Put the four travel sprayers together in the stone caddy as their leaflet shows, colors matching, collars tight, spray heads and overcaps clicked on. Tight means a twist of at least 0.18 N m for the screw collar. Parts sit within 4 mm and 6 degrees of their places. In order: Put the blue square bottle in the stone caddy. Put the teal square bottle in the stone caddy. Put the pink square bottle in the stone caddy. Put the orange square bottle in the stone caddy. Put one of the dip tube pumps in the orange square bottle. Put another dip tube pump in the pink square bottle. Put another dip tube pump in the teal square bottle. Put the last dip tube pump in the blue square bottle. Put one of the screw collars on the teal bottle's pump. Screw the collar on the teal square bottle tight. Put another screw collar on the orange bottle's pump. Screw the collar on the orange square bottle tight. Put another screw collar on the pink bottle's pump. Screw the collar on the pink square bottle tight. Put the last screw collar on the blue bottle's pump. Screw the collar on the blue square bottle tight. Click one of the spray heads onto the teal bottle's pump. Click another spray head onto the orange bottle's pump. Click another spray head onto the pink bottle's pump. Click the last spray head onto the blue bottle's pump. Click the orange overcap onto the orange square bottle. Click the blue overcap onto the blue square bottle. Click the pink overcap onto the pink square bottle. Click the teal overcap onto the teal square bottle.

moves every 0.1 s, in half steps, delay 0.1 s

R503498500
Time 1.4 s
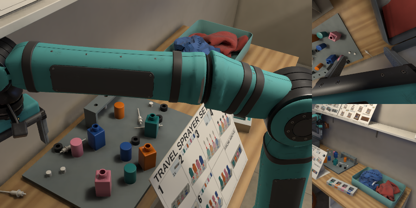C539 R433638370500600500434500425110

B495500500
B483500500
B470500500
B467500500
B477500500
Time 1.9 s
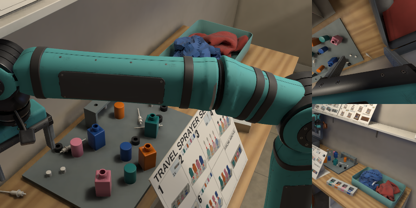C539 R439638365500600500434500425110

R498500504
hold
hold
hold
hold
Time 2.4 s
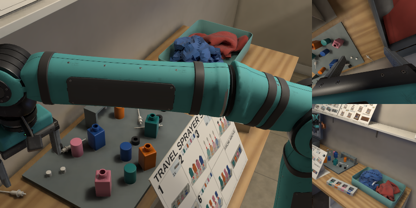C539 R441639363500600500434500425110

hold
hold
R510508523
R515522551500502500489
R524538585
R529550610500504500469
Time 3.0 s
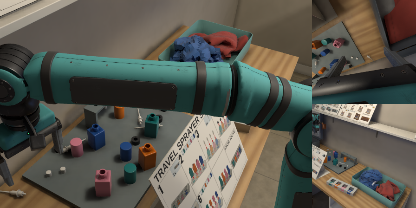C539 R443640365500600500434500425106

R535560627500504500500
R536566637501504501477
R535568641501504501500
R536568643501506501500
R537568643
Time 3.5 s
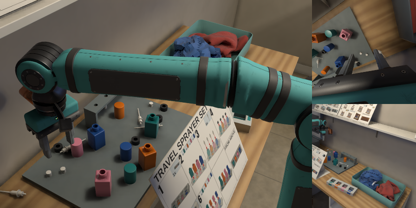C539 R449652391500600499432500427055

R536568644501506499500
R538570644501506499500
R537568642503506500500
R534564632
R530554617501504501500
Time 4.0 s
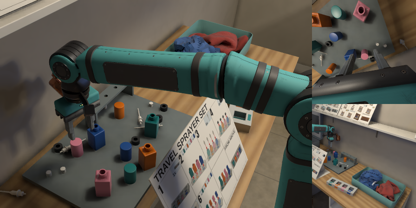C539 R456667421500600499429500430055

R523544593
R518532570
R512518542
hold
hold
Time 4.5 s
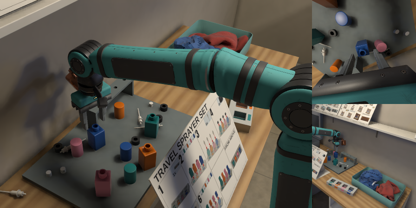C539 R460677439500600499428499431055

hold
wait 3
R503496497
hold
hold
R504518498
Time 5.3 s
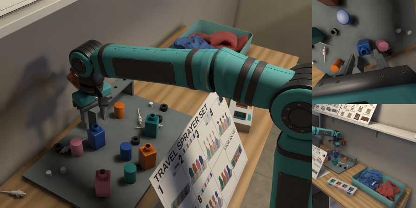C539 R461677440500600500428500431055

R504538498
R504550498
R501546499
R501534499
R501526499
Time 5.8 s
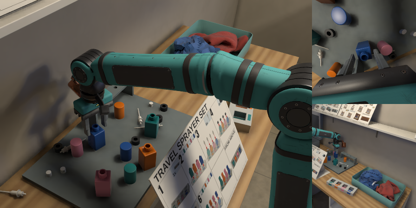C539 R461685440500600500428500431055

R501518499
R503510500500500500482
hold
R503500500
hold
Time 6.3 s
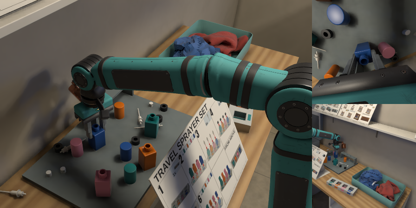C539 R461688440500600500428500431041

R501496499500500500495
R501474499
R503446500
R506406503
R517382508500498500500
R546382527500496500500
R580398547500494500500
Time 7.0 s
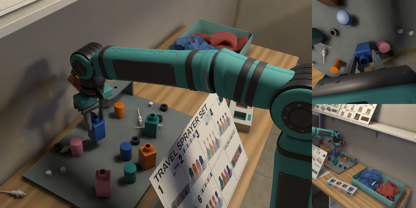C539 R461676440500600500428500431041

R611432566500492500500
R628460576500490500500
R635482580501488499500
R637492582501488499500
R638498582501488499500
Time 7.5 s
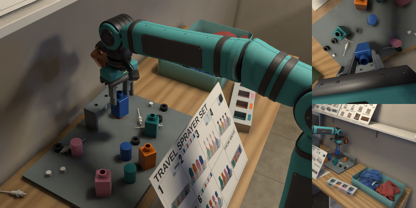C539 R482662453499600499432499427041

R638498583501486499500
R639500581502486499500
R639500582502486499500
R639500581502486499500
R639498583502484499500
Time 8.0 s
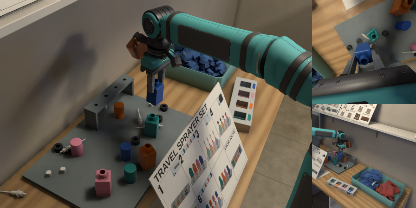C539 R511662470499600500439499420041

R639498582502484499500
R638498582500484497500
R638500581501484497500
R638500583501484497500
R638500583502484499500
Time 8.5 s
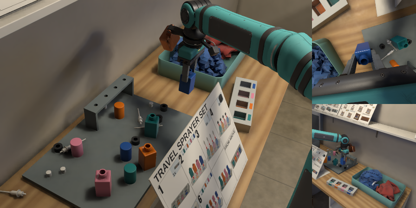C539 R539662488499600500449499414041

R639498582502486499500
R637498581502486499500
R637500583501486497500
R638508581501486497500
R637516582501488497500
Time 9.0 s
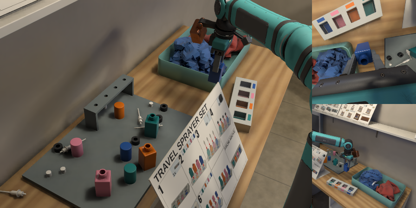C539 R567662505499600500458500409041

R633532579499488498500
R627546575500490500500
R610560566502490499500
R593568554
R570562540501494497500
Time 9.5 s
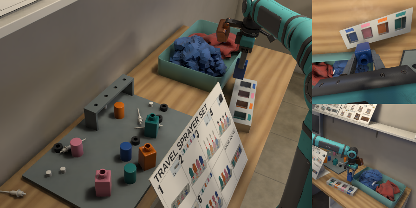C539 R594669521499600500466499406041

R551552529
R529530515
hold
hold
R499498498
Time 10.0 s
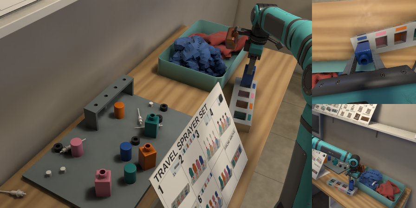C539 R605679527500600500468500405041

R499498498
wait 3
R499496496
hold
hold
R499504496500498500500
R499512496
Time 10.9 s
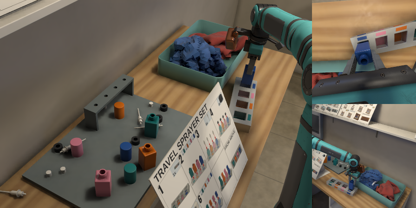C539 R604679527500600500468500405041

R499518496
R501518496
R501520496
R501522496
R499526498
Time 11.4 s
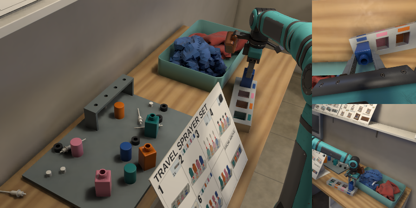C539 R604683527500600500469500405041

R499526498
R499524498
R501520497
hold
hold
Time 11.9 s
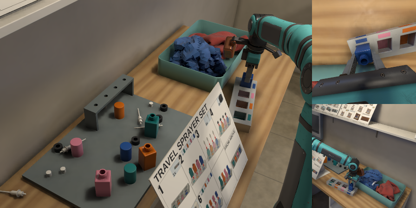C539 R604688527500600500469500405041

hold
hold
R499498498500500500513
hold
hold
hold
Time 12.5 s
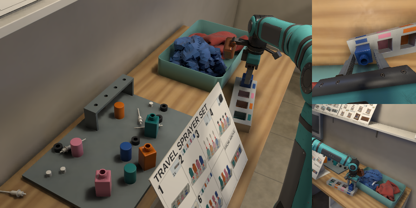C539 R604689527500600500469500405054

R501484497
R501460497
R488436489
R468420473
R438426451
R410446430500498500500
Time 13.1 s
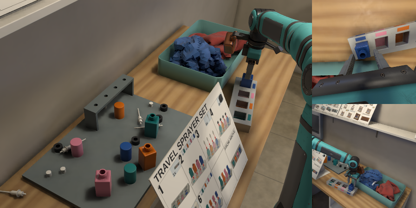C539 R602681526500600500469500405054

R389470416
R379486411
R377494409501498502500
R377498408501498502500
R377498408
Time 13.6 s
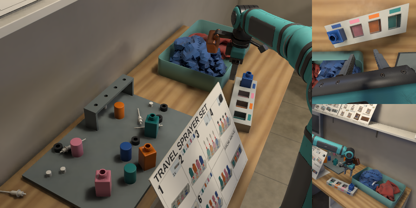C539 R581674510501600500470500405054

R378498408500498500500
R378498408
R378498407501496502500
R377498407
R377498407499496502500
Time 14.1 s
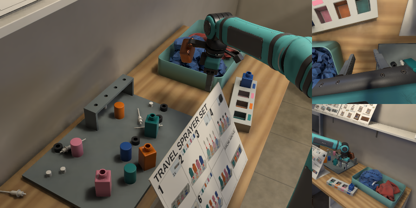C539 R555674492501600501472501404054

R376498409
R376498408
R376500410
R375500408501498502500
R381502412
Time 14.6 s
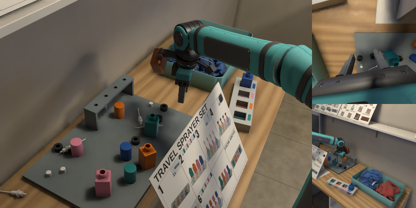C539 R530674473501600500473501404054

R391502420
R410506433498498501500
R433512450
R456514466
hold
